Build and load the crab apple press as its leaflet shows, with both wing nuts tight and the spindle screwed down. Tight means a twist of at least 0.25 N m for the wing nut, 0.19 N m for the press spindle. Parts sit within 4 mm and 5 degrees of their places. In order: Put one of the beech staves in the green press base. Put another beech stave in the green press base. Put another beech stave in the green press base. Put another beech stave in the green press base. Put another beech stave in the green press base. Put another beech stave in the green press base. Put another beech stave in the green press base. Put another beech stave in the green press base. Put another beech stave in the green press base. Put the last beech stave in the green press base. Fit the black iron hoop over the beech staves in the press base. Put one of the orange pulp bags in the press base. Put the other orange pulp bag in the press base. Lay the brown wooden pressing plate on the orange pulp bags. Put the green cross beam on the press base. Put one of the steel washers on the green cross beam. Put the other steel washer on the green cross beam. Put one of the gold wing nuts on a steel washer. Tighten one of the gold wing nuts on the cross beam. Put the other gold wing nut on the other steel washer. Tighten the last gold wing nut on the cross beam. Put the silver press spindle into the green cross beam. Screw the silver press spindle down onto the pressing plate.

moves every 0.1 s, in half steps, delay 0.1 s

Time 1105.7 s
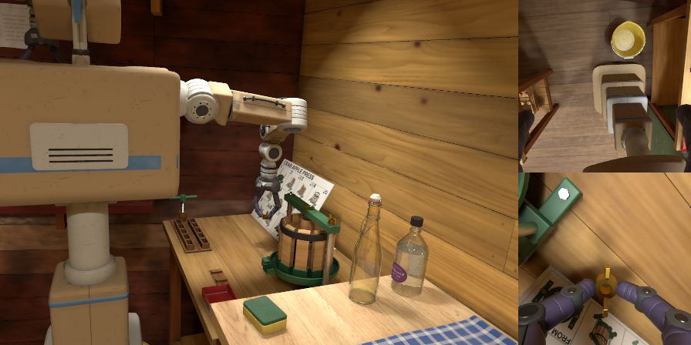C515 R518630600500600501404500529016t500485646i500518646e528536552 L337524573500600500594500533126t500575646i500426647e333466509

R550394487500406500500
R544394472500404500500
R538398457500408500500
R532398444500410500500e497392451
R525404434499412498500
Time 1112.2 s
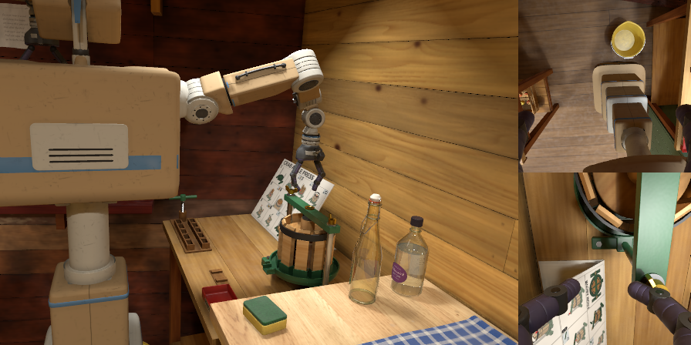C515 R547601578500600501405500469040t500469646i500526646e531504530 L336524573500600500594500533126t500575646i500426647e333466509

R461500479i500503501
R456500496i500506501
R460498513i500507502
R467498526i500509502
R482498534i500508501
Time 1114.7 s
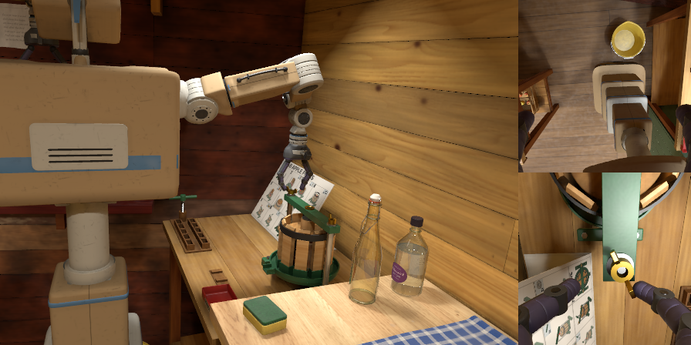C515 R538602584499600500405499468050t500469646i500536647e531509536 L336524573500600500594500533126t500575646i500426647e334466509

R538498498i500495499
R533496482i500493499
R530496469i500491499
R516496457i500491499
R501496453i500492499
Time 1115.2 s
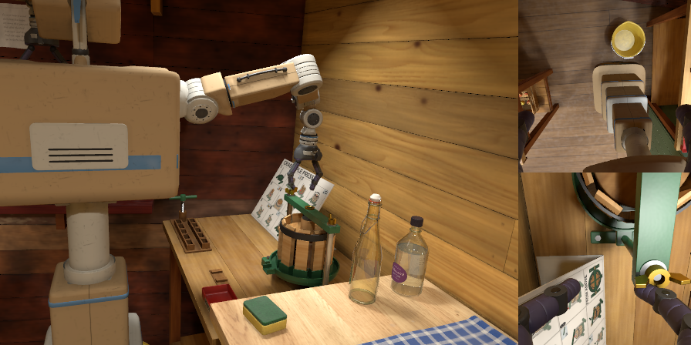C515 R547602582499600501405499469047t500469646i500533647e531507533 L336524573500600500594500533126t500575646i500426647e333465509

R485498457i500494499
R471500462
R461500479
R458498495i500505502
R460498513i500507502
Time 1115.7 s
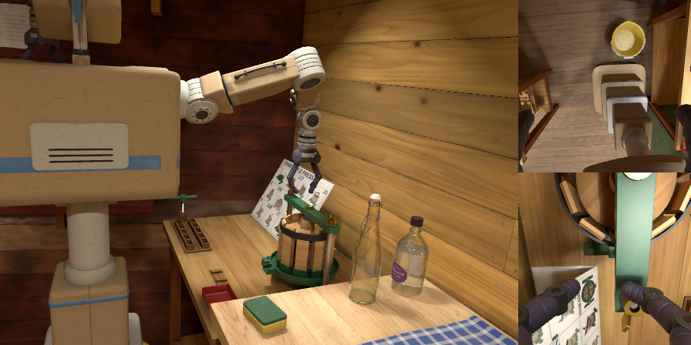C515 R541602574500600501405500469036t500469646i500522645e531504527 L337524573500600500594500533126t500575646i500426647e333466509

R467498526i500508502
R482498534i500508501
R497498538
R512498535i500504500
R525498526
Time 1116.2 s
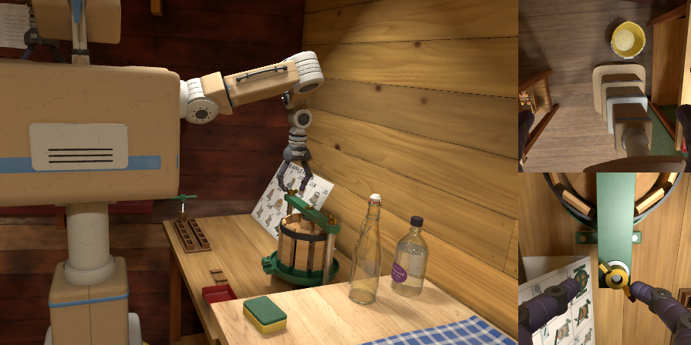C515 R537602583499600500405499468047t500469646i500533647e531508535 L336524573500600500594500533126t500575646i500426647e334466509

R535496512i500498500
R539496497i500495500
R535496480i500493500
R527498469i500491499
R513498459i500491499
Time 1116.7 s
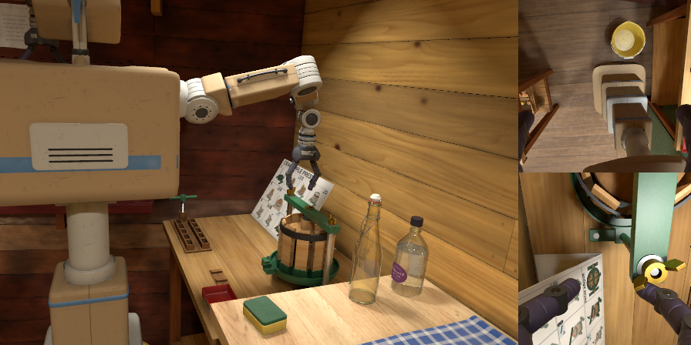C515 R546602584499600500405499469049t500469646i500535648e531508535 L336524573500600500594500533126t500575646i500426647e333465509

R501496456i500493499
R486498456i500494499
R473500461e502496472
R460500477i500502500
R455498495i500505501
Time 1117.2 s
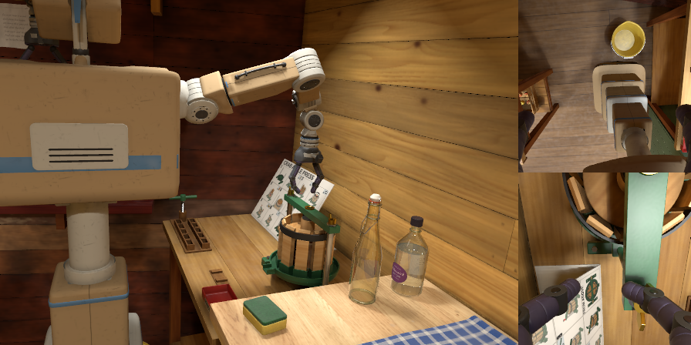C515 R543602575500600501405500469036t500469646i500522645e531505527 L337524573500600500594500533126t500575646i500426647e334466509

R463498513i500507501
R471498525i500508502
R484498519i500508501
Ri500507501
hold
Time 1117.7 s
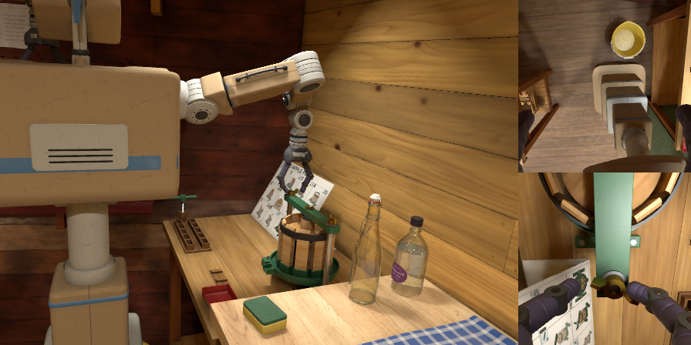C515 R537603578499600500405499468044t500469646i500530647e531507530 L336524573500600500594500533126t500575646i500426647e334466509

hold
R495496496500516500500t500506500i500495500
R492496496500532500500i500488500
R492496496502538499500t500506500i500488500
R493496497502540499500t500506500i500494500
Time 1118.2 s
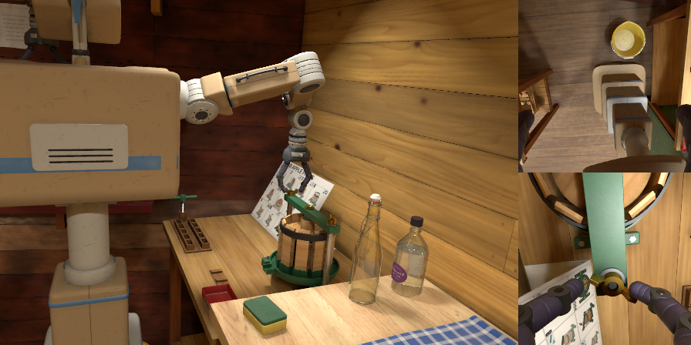C515 R536602578499600500402499483036t500475646i500528647e532507529 L336524573500600500594500533126t500575646i500426647e334466509

R495496496500540500500t500502500i500496499
R495496496500540500500t500505499i500492498
R496496498500544500500t500506498i500488497
R497496499500552500500
R499496498500554500500t500504499i500490497
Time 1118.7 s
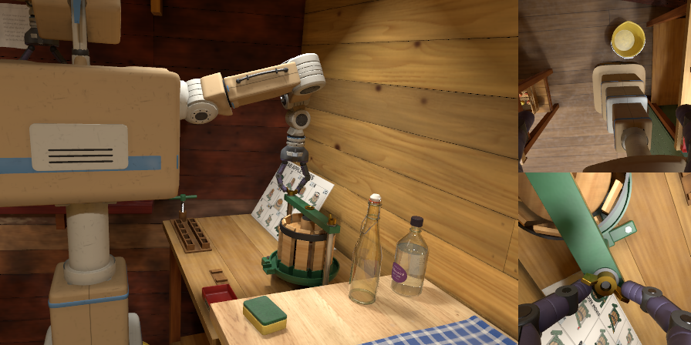C515 R534602578500600500402500522022t500482645i500521647e532508529 L337524573500600500594500533126t500575646i500426647e334466509

R501496497500554500500i500493498
R501496497500556500500t500502500i500495499
R501496497500554500500t500501500i500496499
R501496497500554500500i500496499
R501496497500554500500t500499500i500497499
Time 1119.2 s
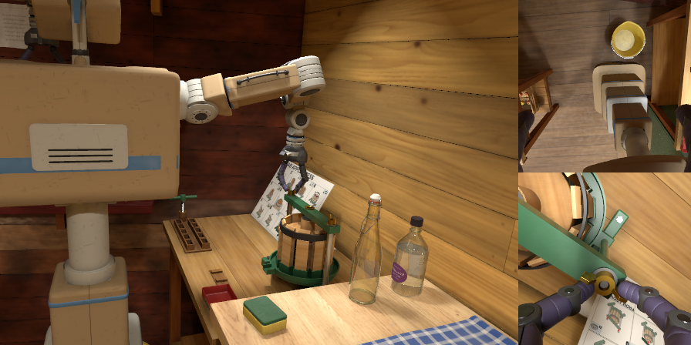C515 R534602578500600500425500566021t500483645i500520647e533510529 L336524573500600500594500533126t500575646i500426647e334466509

R501496497500554500500
R499496496500556500500t500499500i500498499
R499496496500556500500
R501496497500556500500e499498503
R501496497502554499500
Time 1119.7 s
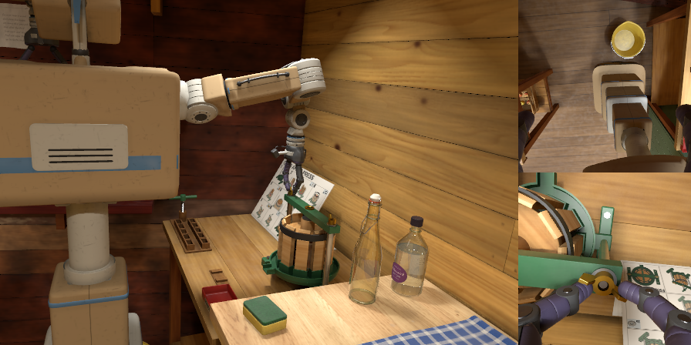C515 R534602578499600500465500594023t500481646i500520647e533510528 L337524573500600500594500533126t500575646i500426647e334466509

R499496496502552499500
R499496496500540500500
R499496498500490500500
hold
R498496497
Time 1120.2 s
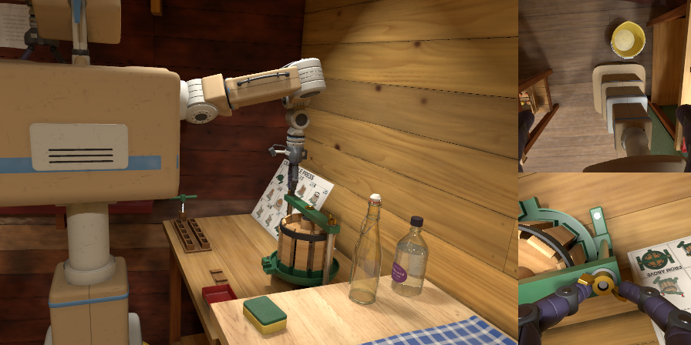C515 R535602578500600500484500599023t500480646i500520646e533510528 L337524573500600500594500533126t500575646i500426647e334466509

hold
hold
R499476496t500499500i500499500
R496454498t500486504i500513504e492470498
R479440512502494503500t500467505i500536504e484456509
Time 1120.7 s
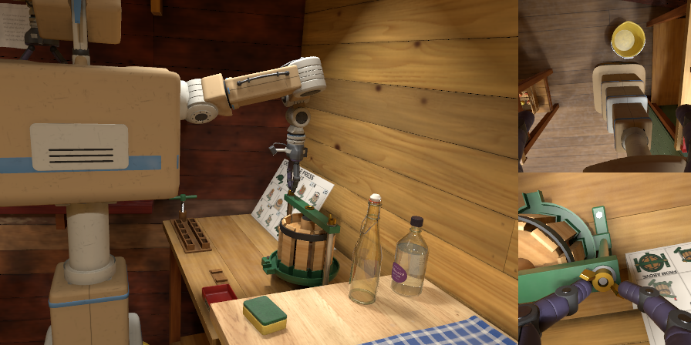C515 R534598578500600500484500599029t500477647i500522648e532507527 L337524573500600500594500533126t500575646i500426647e333466509

R455442529504484509500t500451499i500548499e490478517
R431478548507476514500i500538496
R417522560510470515500
R411548564511466516500
R413556560512466514500
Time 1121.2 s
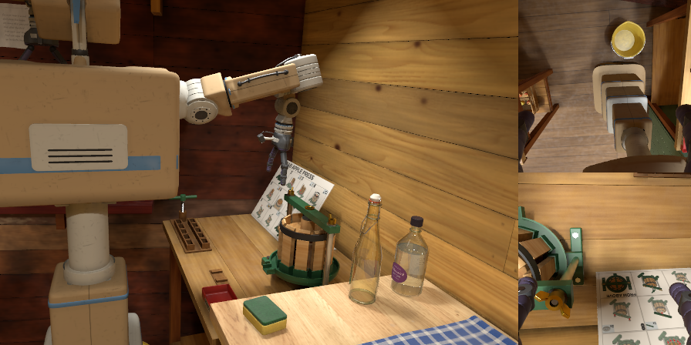C515 R516597592488599506462490592126t500428646i500571647e531511536 L337524573500600500594500533126t500575646i500426647e334466509

R413562558512468511500
R414562555513468508500
R414562555515466507500
R412562556515464504500
R411562557516464501500
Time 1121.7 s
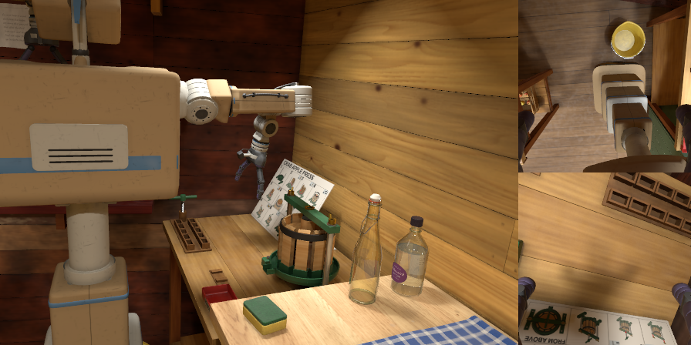C515 R493615608477597511436477574126t500427646i500571647e528533552 L336524573500600500594500533126t500575646i500426647e334466509

R411558557516462501500
R409554558518460497500
R407548562518458495500e431562562
R406540565521456492500
R407532567524454488500
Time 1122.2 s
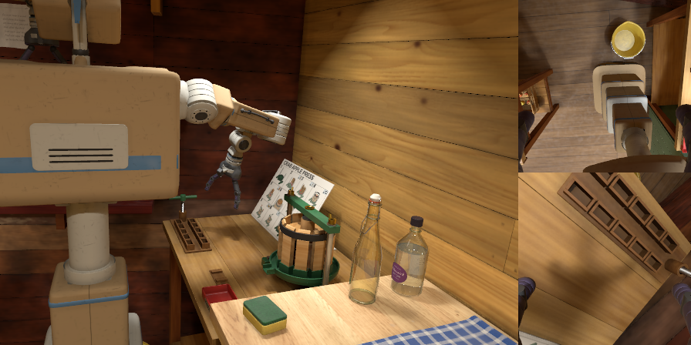C515 R468630625474595516414470540126t500427646i500571647e511553569 L336524573500600500594500533126t500575646i500426647e334465509

R406524572526452485500
R405516578529450482500
R408504578532452480500
R411494582535452476500
R418488579535456476500
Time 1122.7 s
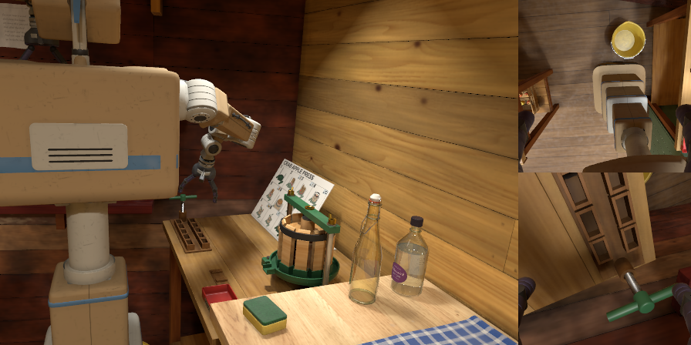C515 R443634647479593529402481490126t500428646i500572647e487557583 L336524573500600500594500533126t500575646i500426647e334465509

R426488573535460476500
R447498554528470481500
R470508533518482487500
R488506518511492495500
R497500507506498498500
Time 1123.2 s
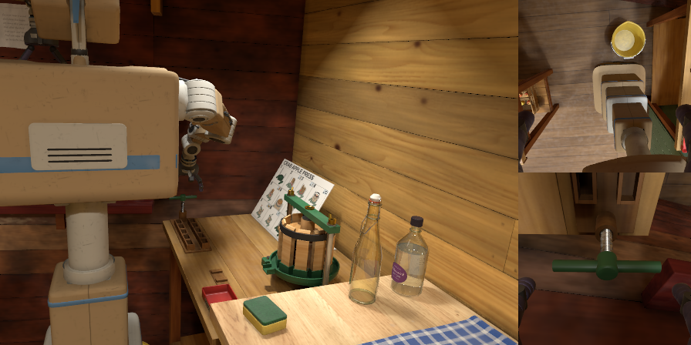C515 R430635661483589542407499464126t500428646i500572647e472557587 L336524573500600500594500533126t500575646i500426647e334465509

hold
R499498496502500499500
hold
R499496496
hold
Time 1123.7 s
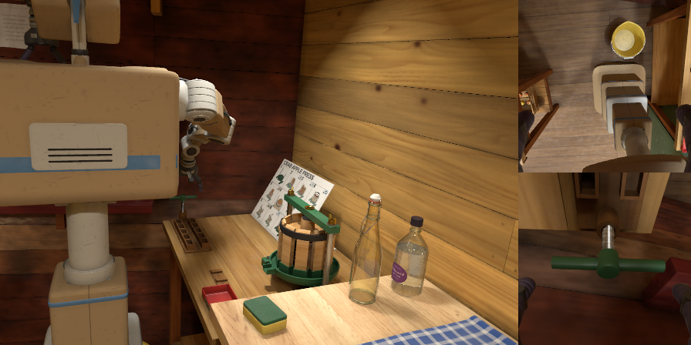C515 R430635661483589543407500464126t500428646i500572647e472557587 L336524573500600500594500533126t500575646i500426647e334465509

hold
R501494494
hold
hold
hold
R497508492
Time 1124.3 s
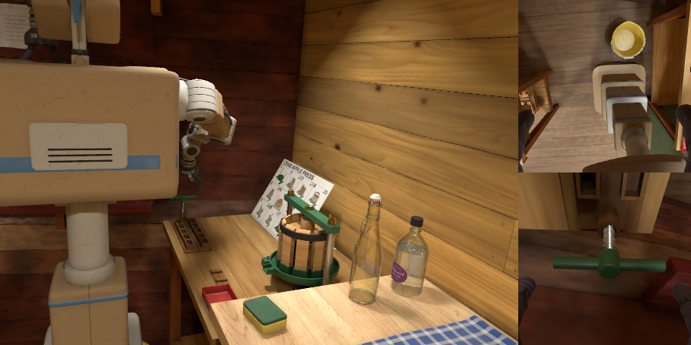C515 R430635661483589543407500464126t500428646i500572647e472557587 L336524573500600500594500533126t500575646i500426647e334465509

R493520490
R494530492
R498532494502500499500
R499520496
hold
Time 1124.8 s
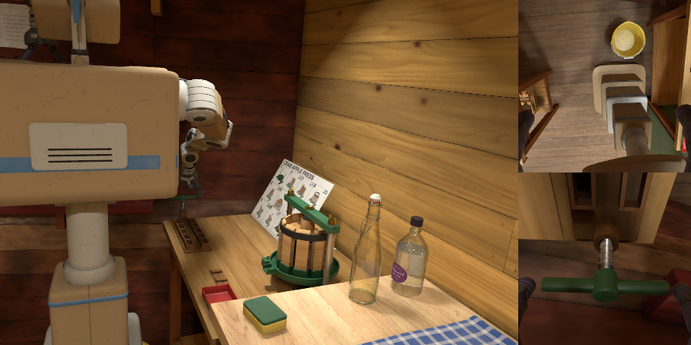C515 R430643660484589543407500464126t500428646i500572647e469560586 L336524573500600500594500533126t500575646i500426647e334465509

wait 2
Rt500506500i500495500
hold
Rt500505500i500496500
Rt500503500i500496500
Ri500496500
Rt500502500i500496500
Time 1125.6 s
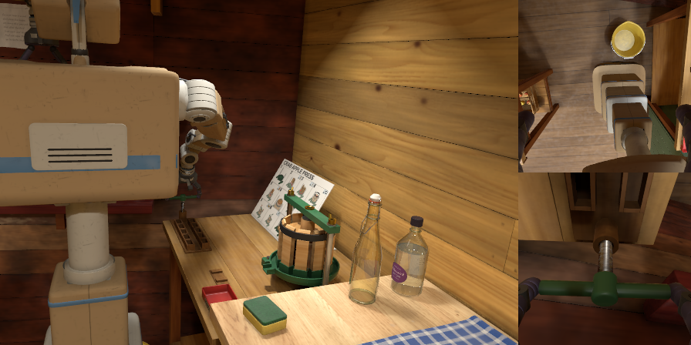C515 R430643660484589543407500464114t500434646i500565647e469560586 L336524573500600500594500533126t500575646i500426647e334465509

Rt500504502i500492502
Rt500512503i500481503
Rt500518503i500472503
hold
Rt500519502i500472502
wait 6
R498476494
R498450494
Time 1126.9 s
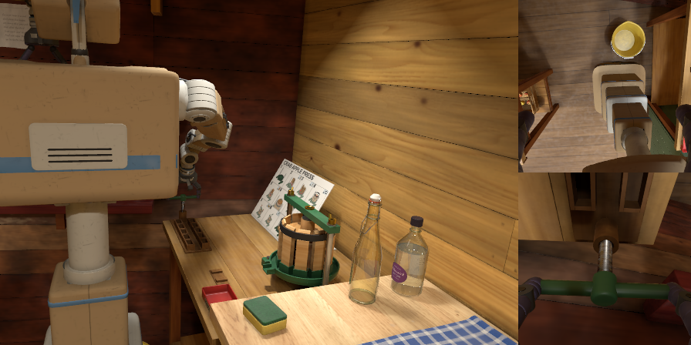C515 R430643660484589543407500464110t500436647i500563647e470560586 L336524573500600500594500533126t500575646i500426647e334466509

R499418496
R507398485500498500500
R529402458500490500500
R553424429500484500500
R569444413498480501500
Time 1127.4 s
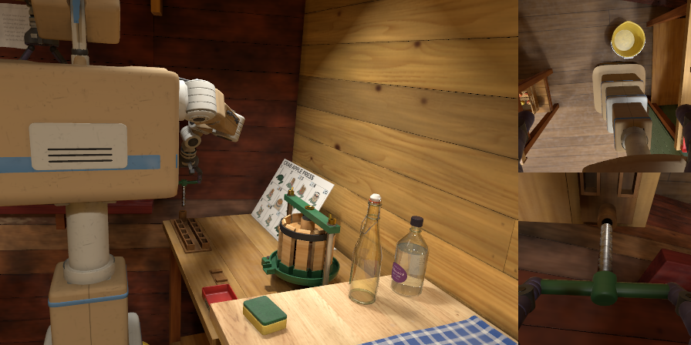C515 R434622654482588543408501460110t500436647i500563647e488553584 L336524573500600500594500533126t500575646i500426647e334465509

R574452407498478501500
R571458407498478501500
R574458403497476499500
R570458405497476499500
R572458404498478501500
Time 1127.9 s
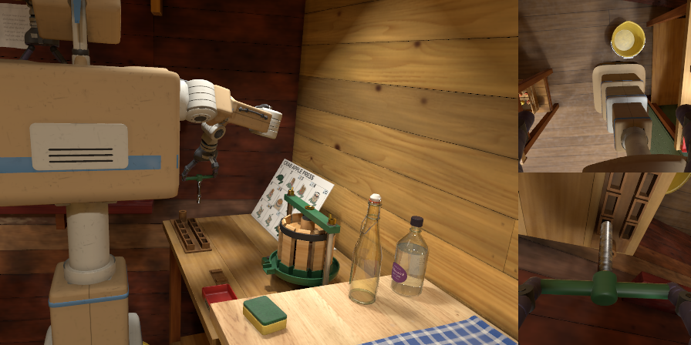C515 R453611630474588539418501443110t500436647i500563647e516544568 L337524573500600500594500533126t500575646i500426647e334465509

R572456404498478501500
R573456405498476501500
R573458408498476501500
R575458409500478500500e534410391
R578456412500478500500e519416387
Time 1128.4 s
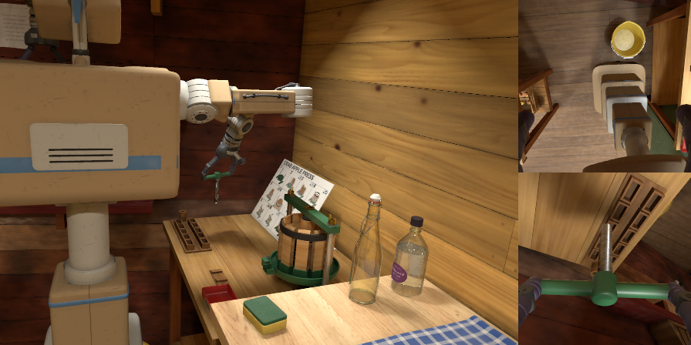C515 R473601605467589533431501428110t500436647i500563647e532521540 L337524573500600500594500533126t500575646i500426647e333465509

R582454411498476501500e506422386
R583458416498476501500
R588456420501478502500
R590456423500478500500
R592456426498478501500
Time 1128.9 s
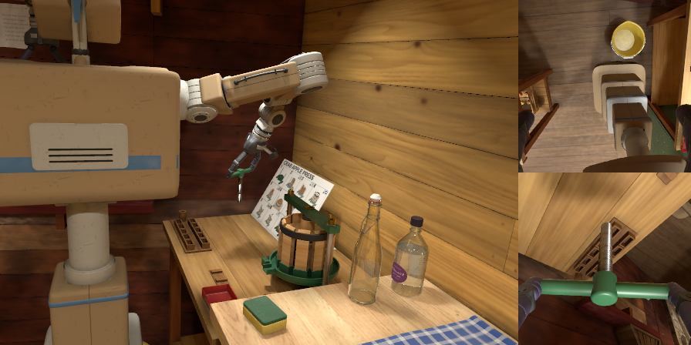C515 R496590583461588526447501415110t500436647i500563647e530503512 L337524573500600500594500533126t500575646i500426647e333466509

R596456428498478501500
R596458431500478500500
R597458433500478500500
R599458432500478500500
R600456430499476498500
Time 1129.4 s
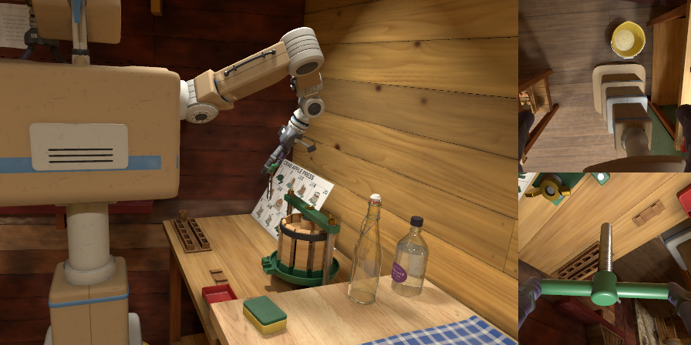C515 R522580564456588517465500406110t500436647i500563647e524491506 L337524573500600500594500533126t500575646i500426647e334466509

R595460434499478498500
R592470436500480500500
R583486440500480500500
R553510461499486498500
R525528480
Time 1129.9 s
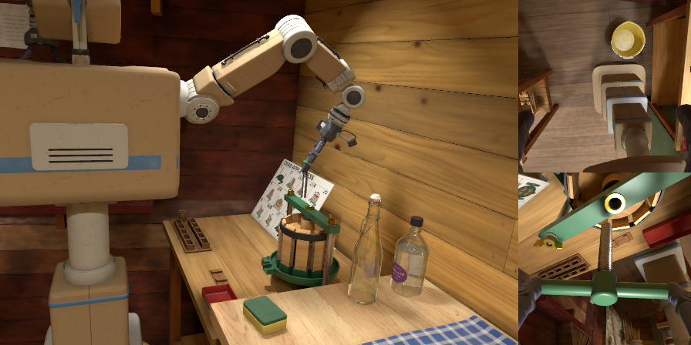C515 R546574548454588508483500401110t500436647i500563647e523488520 L337524573500600500594500533126t500575646i500426647e333466509

R506522491
hold
R498498497
R498496497
hold
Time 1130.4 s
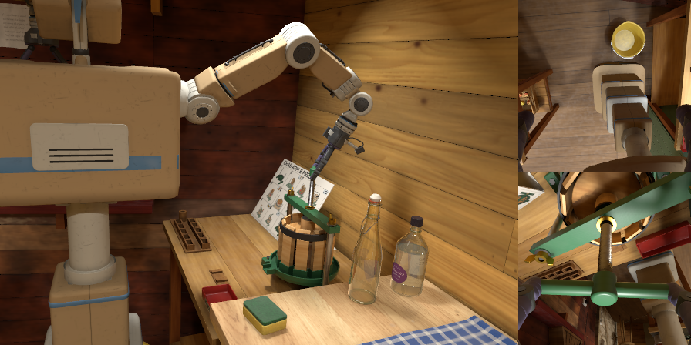C515 R548578547454589507484500401110t500436647i500563647e524490520 L336524573500600500594500533126t500575646i500426647e333466509

hold
R498498497
R497500495
R497502495
R497504495
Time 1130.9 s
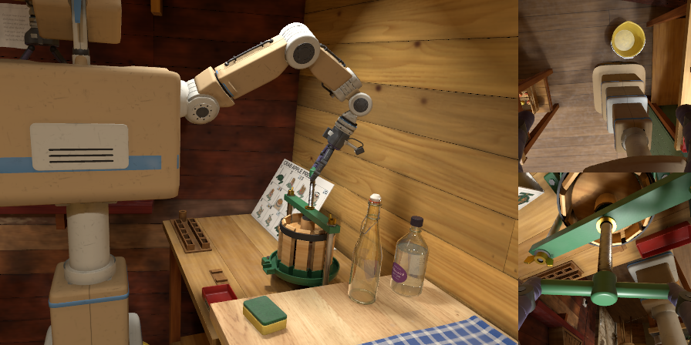C515 R548579547454589507484500401110t500436647i500563647e525490520 L337524573500600500594500533126t500575646i500426647e333466509

R498506497
R498506497
R498506497
R498506497
R499504496500508500500
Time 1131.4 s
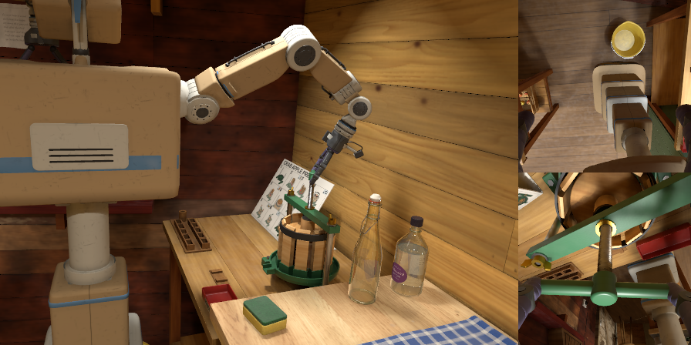C515 R547582547454589508484500401110t500436647i500563647e526492519 L336524573500600500594500533126t500575646i500426647e333466509

R498494497500500500500
hold
hold
hold
R498496497
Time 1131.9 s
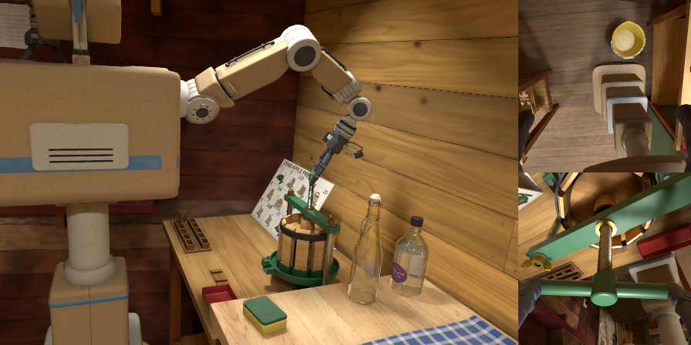C515 R547581547454589508484501401110t500436647i500563647e525492519 L337524573500600500594500533126t500575646i500426647e333466509

hold
R498496497500506500500
R498496494500522500500
R498496494500532500500
R498496494498536501500
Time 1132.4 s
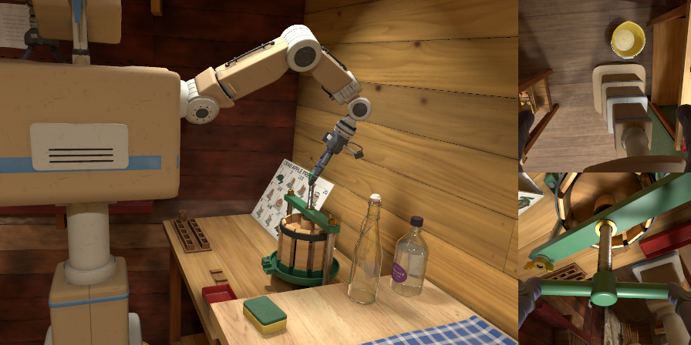C515 R547582547455589513474501404110t500436647i500563647e525492513 L337524573500600500594500533126t500575646i500426647e333466509

R498496494498536501500
R497496495500536500500
R497496495500530500500
R497496495498516501500t500518502i500471502
R498496497
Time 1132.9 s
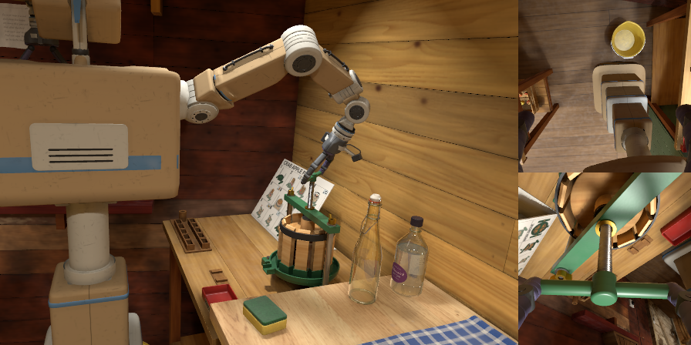C515 R547582546461588525446500416110t500436647i500562647e525494502 L336524573500600500594500533126t500575646i500426647e334466510

hold
hold
R498498497t500510502i500484502
R498498497500500500500t500501500i500499500
Rt500498500i500502500
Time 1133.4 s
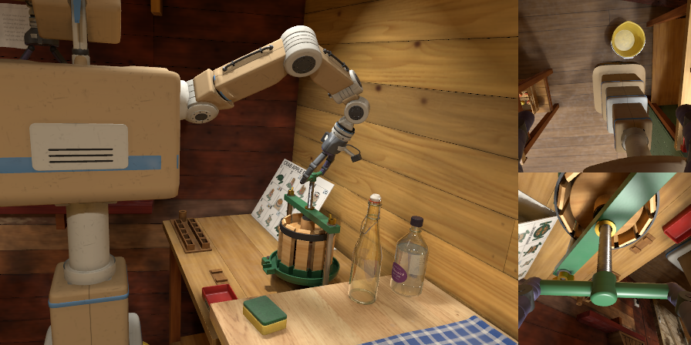C515 R547582546461588526446500416112t500435646i500563647e524494502 L336524573500600500594500533126t500575646i500426647e334466510

Rt500497500i500504500
Rt500494500i500507500
Rt500494500
Rt500497500
hold
hold
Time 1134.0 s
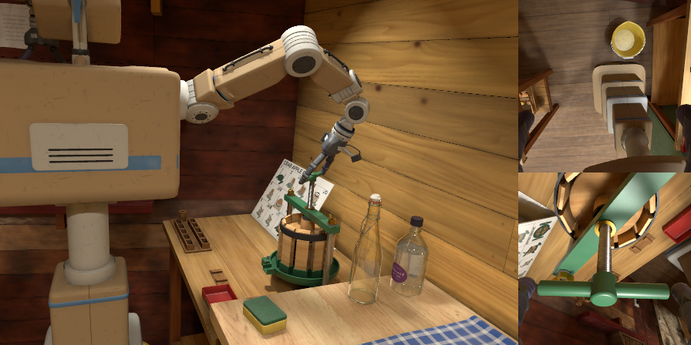C515 R547582546461588525446500416126t500428646i500571647e525494502 L336524573500600500594500533126t500575646i500426647e334466510

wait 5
R504496492
R519496482
R529496489
R530498516
R528498534
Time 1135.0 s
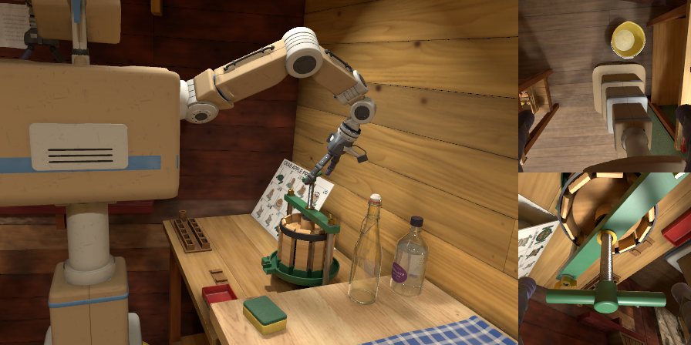C515 R553582546461588525446500416126t500428646i500571647e526495507 L337524573500600500594500533126t500575646i500426647e334466510

R525498543
R506496540
R473498531
R453498528
R461498542i500499500
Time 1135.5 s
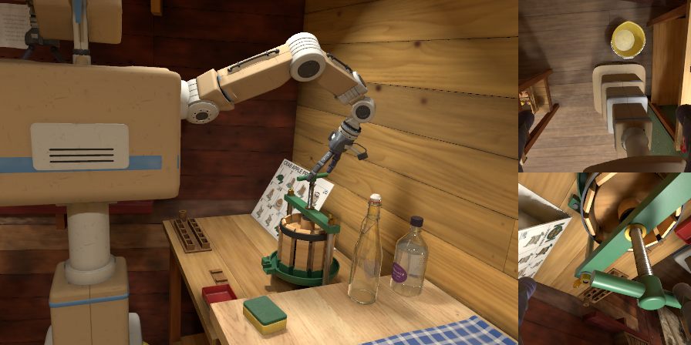C515 R551582557461588525446500416126t500428646i500572647e528497511 L337524573500600500594500533126t500575646i500426647e333466509

R487498555
R516500557
R539500546
R555500523i500497501
R559500493
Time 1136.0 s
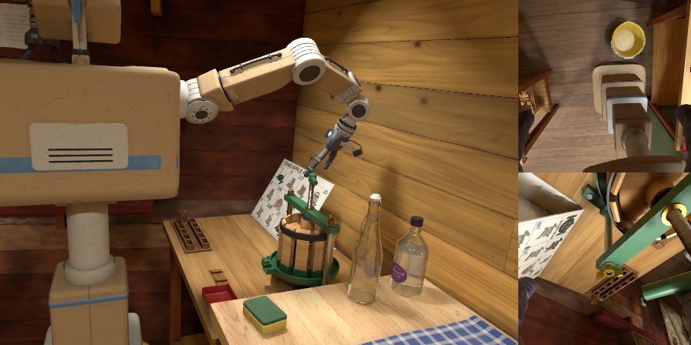C515 R557582569460588525446499416126t500428646i500573646e530501525 L337524574500600500594500533126t500575646i500426647e334466510

R551498465i500497501
R534498447
R510498437i500499500
R481498438
R456498450i500502500
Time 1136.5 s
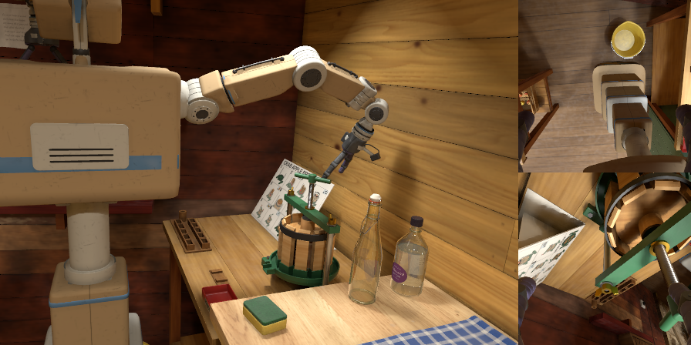C515 R563583557461588526445500416123t500428646i500568648e531502521 L337524573500600500594500533126t500575646i500426647e333466509

R442498472i500504499
R438498499
R444498524i500504499
R460498547i500503499
R487500558
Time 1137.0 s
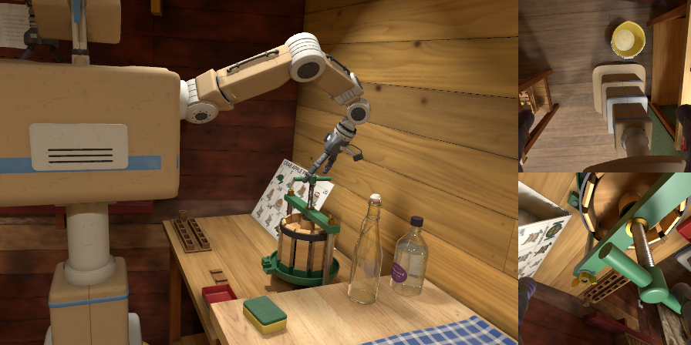C515 R549583559461589525446500416126t500428646i500573646e528498511 L336524573500600500594500533126t500575646i500426647e334466510

R514500559
R537500543i500498501
R554498521i500497501
R558498496i500496501
R554500470i500495501
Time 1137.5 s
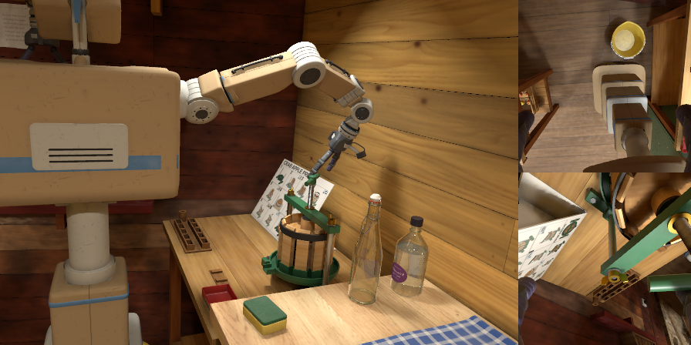C515 R560584569460588525446499416126t500428646i500573646e531503527 L337524573500600500594500533126t500575646i500426647e333466509

R537500448
R512498436
R483498437
R457498449i500502500
R443498471i500503500
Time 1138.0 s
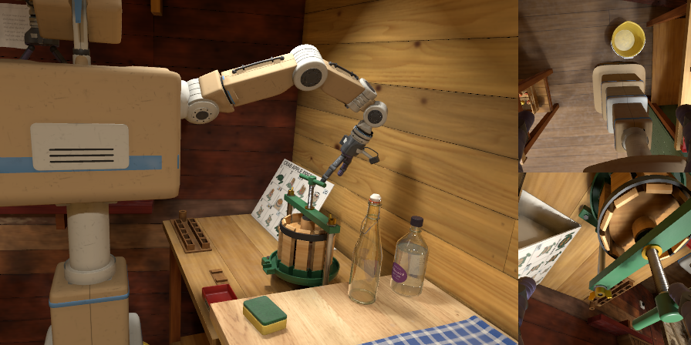C515 R560585555461588526445500416124t500428646i500568647e530501517 L337524573500600500594500533126t500575646i500426647e333466509

R437496497e492488457
R444498524i500503499
R460498547i500502499
R484500557
R511500558
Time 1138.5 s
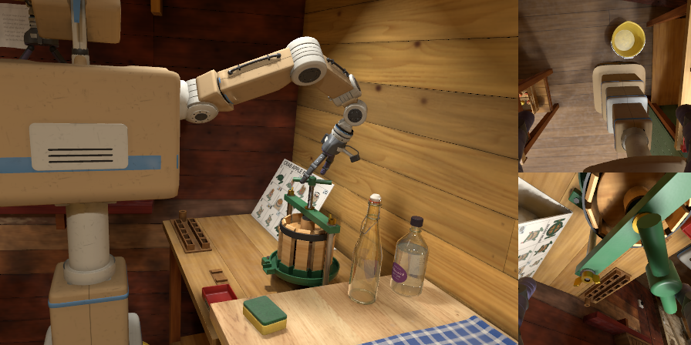C515 R549585562461589525446500416126t500428646i500574646e530500513 L336524573500600500594500533126t500575646i500426647e334466510

R535500547
R553498524
R561498497i500497502
R554500470i500496502
R538500449
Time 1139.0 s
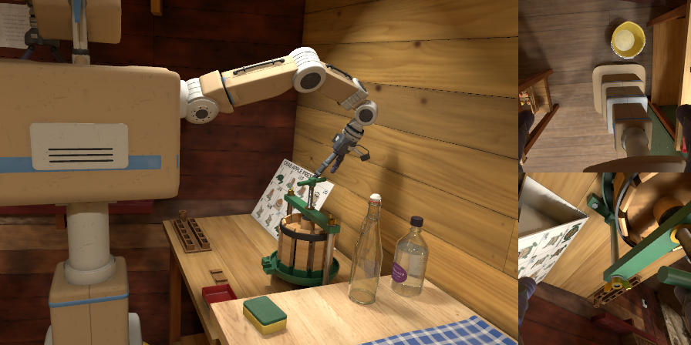C515 R562586567460588525446499416126t500428646i500572647e532506528 L337524574500600500594500533126t500575646i500426647e333465509

R512498436i500498500
R483498437
R459498448i500502499
R443498471i500504499
R437496497
